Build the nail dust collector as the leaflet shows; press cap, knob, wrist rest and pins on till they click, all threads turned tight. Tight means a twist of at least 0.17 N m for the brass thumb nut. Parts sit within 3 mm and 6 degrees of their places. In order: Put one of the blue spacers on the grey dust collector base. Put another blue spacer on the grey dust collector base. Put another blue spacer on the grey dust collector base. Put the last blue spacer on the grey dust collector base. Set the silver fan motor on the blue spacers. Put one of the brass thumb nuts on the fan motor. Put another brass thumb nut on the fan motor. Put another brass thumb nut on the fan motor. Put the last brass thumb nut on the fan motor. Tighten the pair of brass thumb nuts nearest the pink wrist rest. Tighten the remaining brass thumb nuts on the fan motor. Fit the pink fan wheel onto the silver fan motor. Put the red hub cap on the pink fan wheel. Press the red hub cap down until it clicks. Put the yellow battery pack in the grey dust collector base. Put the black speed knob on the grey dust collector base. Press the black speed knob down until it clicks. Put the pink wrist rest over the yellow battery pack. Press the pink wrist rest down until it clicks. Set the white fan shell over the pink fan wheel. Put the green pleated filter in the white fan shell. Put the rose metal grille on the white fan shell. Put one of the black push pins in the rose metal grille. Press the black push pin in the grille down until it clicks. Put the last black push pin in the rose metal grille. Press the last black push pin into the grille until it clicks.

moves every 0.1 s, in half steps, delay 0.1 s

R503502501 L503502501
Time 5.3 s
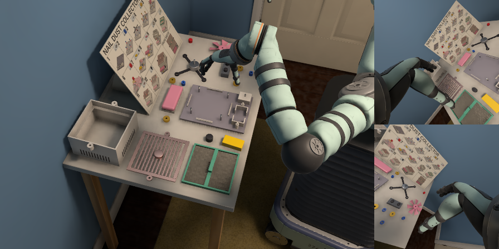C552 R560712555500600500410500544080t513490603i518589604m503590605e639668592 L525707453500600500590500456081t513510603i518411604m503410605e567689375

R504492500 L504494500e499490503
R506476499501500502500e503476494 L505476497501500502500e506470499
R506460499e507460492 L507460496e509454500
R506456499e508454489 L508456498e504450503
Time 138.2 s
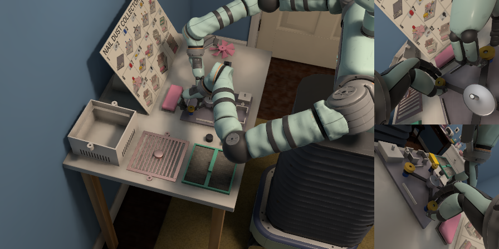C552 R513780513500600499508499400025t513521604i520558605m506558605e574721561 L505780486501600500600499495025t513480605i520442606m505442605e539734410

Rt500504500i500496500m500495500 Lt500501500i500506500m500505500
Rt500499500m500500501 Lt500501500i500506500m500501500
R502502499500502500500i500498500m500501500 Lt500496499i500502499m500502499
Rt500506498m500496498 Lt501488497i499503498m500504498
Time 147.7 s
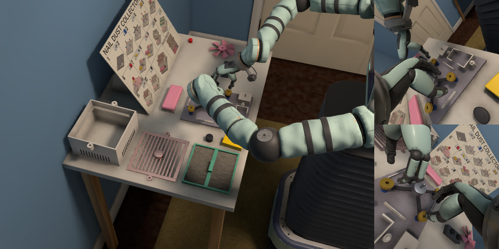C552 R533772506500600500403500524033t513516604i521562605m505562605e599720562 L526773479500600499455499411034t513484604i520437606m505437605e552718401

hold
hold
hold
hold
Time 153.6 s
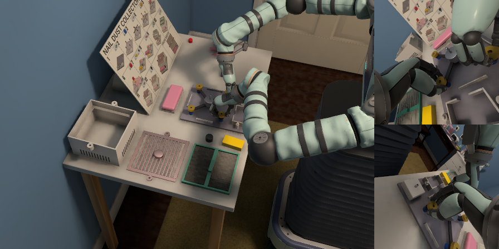C552 R539779505500600500510500400017t513524604i521553606m505553605e598721560 L532779479500600500600500497017t513478604i520447605m505448604e555726403

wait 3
L504500500
hold
Lt501490497
Lt501488497i499508498m500506498
Lt501487496i499509497
R502500499500508500500 L503502501500508500500t501486496m499507497
R502500499500548500500e519488531 L503502501500546500500
R501500502500588500500 L503502501502586499500
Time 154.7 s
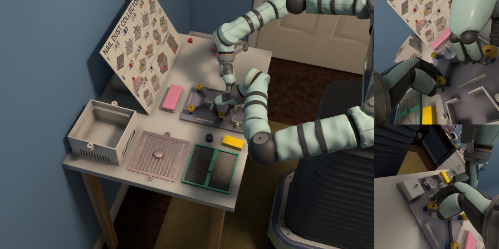C552 R539779505500600500502500400017t513523604i521553606m505553605e598721561 L532779479500600499599500489017t512477604i521447605m505448605e555726403

R503500501500600500500t501513497m500496499 L503500501502600499500t501488497m500506498e491458437
R503500501498596501500t501514496i498491498 L502500499500598500500t502487496m501507497
R504502498498590501500t502516495i498491497m500494498e516490521 L502502499500594500500
R504502498498588501500t503517495i498490497e519532506 L504502500501590497500
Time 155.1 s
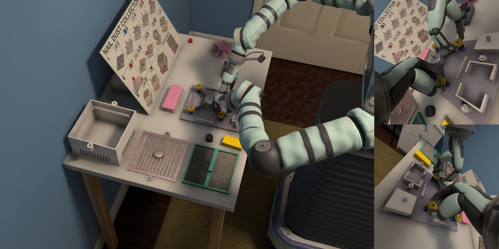C552 R539779505500600501435501424017t512524604i521553606m505554605e604715571 L532779479500600499567499426016t513476604i521447605m505448605e553718391

R502500499498588501500 L504502500501588497500t501487496e484436509
R500500500501586502500m500493497 L502500499502584499500
R500500500501584502500 L500500500501580502500e500516513
R502500499501586502500 L500500500501584502500
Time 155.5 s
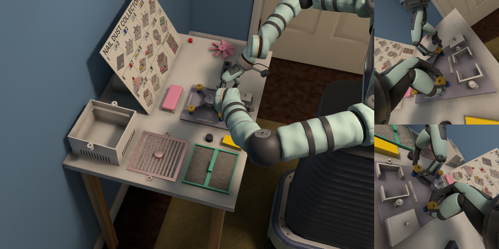C552 R539779505500600500402500478016t512524604i521552606m505553605e607722570 L532779479500600499509499400017t513477604i521448605m505448605e551708391

R502500499502598499500 L502500499500598500500
R500500500502592499500t502510497i498494498m500496498 L504500498502592499500t500491498i499505499m500504499
R501500502503554501500t500502500i500499500m500499500 L504500500502554499500t500499500i500501500m500501500
R503500501503500501500t500499500i500501500m500501500 L503500501500502500500t500501500i500499500m500499500
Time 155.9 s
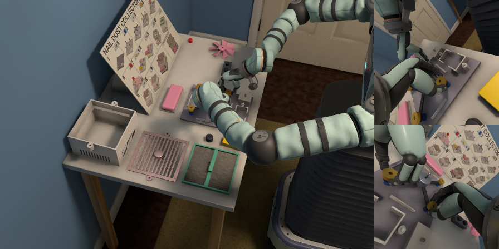C552 R539779505500600499409500542017t512523605i520552606m505553605e603732559 L532779479500600501448501415017t513477604i521447605m506448605e552717398

R503500501502442499500t500499500i500502500m500502500 L502502499498442501500t500501500i500499500m500498500
R502502499502408499500t500499500i500502500m500503500e520454557 L502502499496406502500t500502500i500498500m500498500
R502502499500406500500t500498500i500503500m500503500 L504500498498406501500t500502500i500498500m500497500
R501502502500412500500t500496499i500507499m500505500 L504500498502414499500t500504500i500496500m500496500e498468476
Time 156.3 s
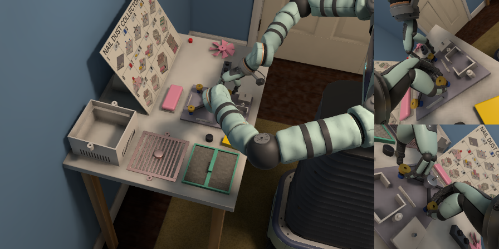C552 R539779505500600500400500507021t512521605i521554606m505555605e605728565 L532779479500600499482499402021t513479604i521446606m506446605e552714393

R501502502500412500500 L504504500502414499500t500502500e510526476
R503502501499408498500t501498500i499504500 L503502501501410502500t500501500e518562483
R501502502499406498500i499501500 L500500500501406502500i499498500m500498500
R497498504500406500500 L500498500501404502500m500498500
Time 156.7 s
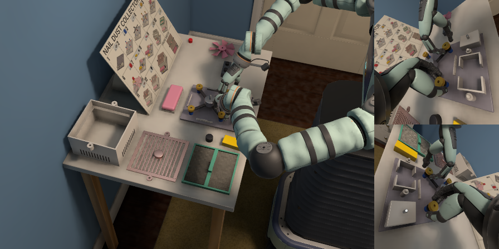C552 R540780505500600501424501435030t512518604i520561605m505560605e606718572 L532780479501600499554499416027t513482604i521442606m506442605e553717388

R498498501498406501500t500501500m501500500 L499500498499402503500
R501500497497400499500 L499502498499398503500
R504500498497394499500t500503500i500499500m500499500 L500502500499394503500t500498500i500503500m500502500
R503498496497428499500t500505500i500496500m500495500 L502500499498428501500t500495500i500506500m500505500
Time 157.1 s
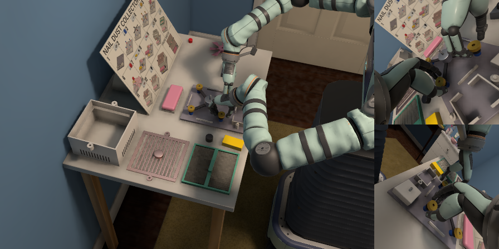C552 R539779505500600501477501403029t513518605i520560605m505560605e601718566 L532779479501600501594499466029t513482604i520441606m506440605e556727396

Rt500505500 Li500506500
Rt500505500i500495500m500495500 Lt500496500i500506500m500505500
Rt500500499i500495500m500495500 Lt500501500i500506500m500505500
Rt500499500i500495500m500495500 L502502499m500501500
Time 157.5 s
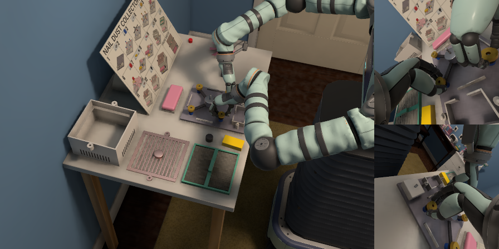C552 R539779505500600499509499400021t512522605i520556605m505555605e597720561 L532779479500600500600500497019t513478604i521447606m506445606e557731403

Ri500495500m500500501 Lt500495499i499504499m500503499
R503502501501504502500t501507499i500499499m500499499 L502502499500504500500t500488497i498506497m499505497
R504502503503538501500t502514497i499497499m500497498 L504502498498538501500t501483495i498508496m499507496
R502504504502582499500i499497498m500495497e528476548 L504502498498580501500t500489497i499506497m500505498e489464442
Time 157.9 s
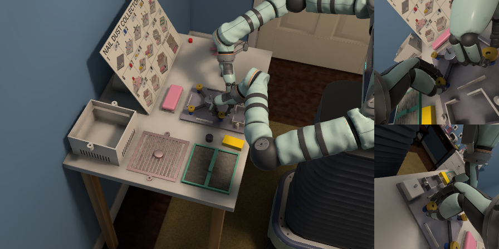C552 R539779505500600500503500400019t512522605i520554605m505554605e598720561 L532779479500600500600500492017t513477604i520449606m505447605e557731403

R501504502500598500500t502513496i499494498m500494497 L504502498500598500500t500489497i499507498
R503502501501594502500t502513496i499492497m499493497 L503502496500596500500t500488497m500506498
R504502500500590500500t501514495i499491497m499492497e514482522 L503502496502592499500t500486496i498508497m499507497
R505504497497590499500t501513496e525540509 L503502496502592499500i498509497
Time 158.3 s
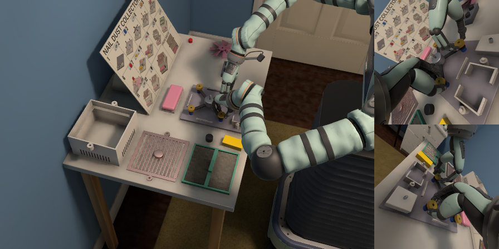C552 R539779506501600502439502421017t513525604i520555605m505554605e603712570 L532779479500600499571499430016t514476604i521448605m505446605e555723391

R504502498498592501500e523564497 L503504496500592500500e482436496
R502500499501592502500t503514496i498492498 L502502495500590500500
R502502499501590502500 L498500496500588500500e492490518
R502502499501594502500 L498502496502594499500
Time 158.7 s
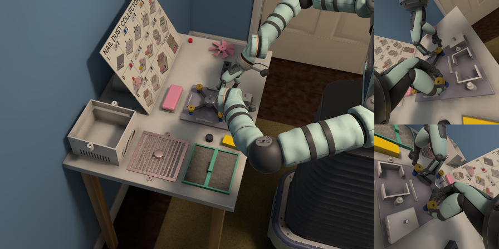C552 R540779506501600500403501478016t512525604i520554605m505553605e607722570 L533779479499600499511499401016t513476604i520448605m504446605e552712389

R502502499501604502500 L498502496502604499500
R502500499503590501500t501508498i499495499m500496499 L499500498504590498500t499493499i499505499m500504499
R502500499503550501500t500501500i500499500m500499500 L502500499502550499500t500499500i500501500m500501500
R502502499503496501500t500499500i500501500m500501500 L500502500500496500500t500501500i500499500m500499500
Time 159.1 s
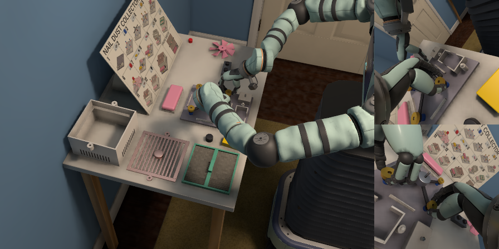C552 R540779506501600499408501539017t512524604i520554605m505553605e603732559 L532779478500600500451500413016t514476604i520448605m504446605e552718397

R502502499500438500500t500499500i500502500m500502500 L498502501498438501500t500501500i500499500m500498500
R502502499500406500500t500499500i500503500m500503500e521454559 L498502501498406501500t500502500i500498500m500498500
R502500499500402500500t500498500i500503500m500503500 L500500500501404502500t500503500i500498500m500498500
R502500499500408500500t500497500i500503500m500503500 L502502499503412501500t500504499i499497499m500497499e497468479
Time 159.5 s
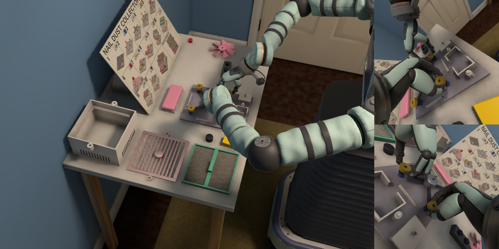C552 R540779505501600501400501497022t512522604i520557605m505556605e605728565 L532780478499600499493499400022t514478604i521444606m505443605e552715392

R502502499500408500500t500498500i500502500 L505502502502412499500t500502500m500498500e512528480
R502502499499404498500m500503500 L503500501500406500500i500497499e521566489
R500500500497402499500t501499500 L497500499501400502500t499500500i500497500m500499500
R498496501498402501500e482492484 L497500499501400502500t499501500m501499500
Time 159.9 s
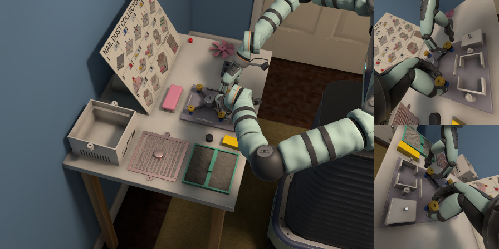C552 R540780505501600502427502432027t512520604i520559605m505559605e606717571 L532780479501600499558499418027t514481604i520441605m505441605e554719388

R500498500498400501500 L500502500499400503500
R502500499497396499500t500499500i500501500 L502502499499394503500
R501500497497404499500t500504500i500496500m501497500 L502500499499404503500t500497500i500503500m500503500
R503500496498446501500t500505500i500495500m501496500 L502500499498446501500t500496500i500505500m500504500
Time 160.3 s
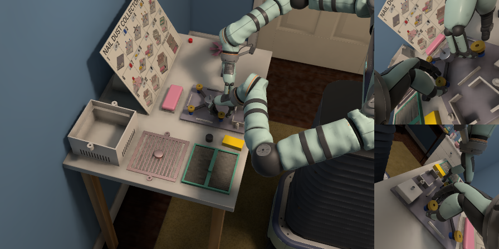C552 R539779506500600501493501400028t513519604i520560605m505560605e601719565 L532779479500600501598500481029t513481604i520440605m505440605e557729397

R503500496500486500500m500496500 L501502497498486501500m500504500
Rt500504500i500495500m500495500 Lt500501500i500505500m500504500
Rt500499500i500495500m500495500 Li500505500m500504500
Ri500495500m500498500 L502502499i500505500m500504500
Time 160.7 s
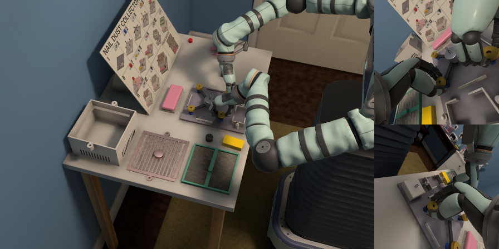C552 R540779505500600500508500400020t513522605i520555605m505556605e598720561 L532779479500600500600500495022t513479604i520445605m505445605e558733402

Rt501506498i500498499m500499499 Li499500500m500504500
R501502502500514500500t501513497i499497498m500497498 L503502501499514498500i500501499m499500500
R501502502501556502500t501517495i499495497m499494497 L503502501499556498500t500493499i499504499m500502499e486470462
R501500502503592501500t501512497i499495498m499495498 L504500500500590500500t501488498i499507498m500504498
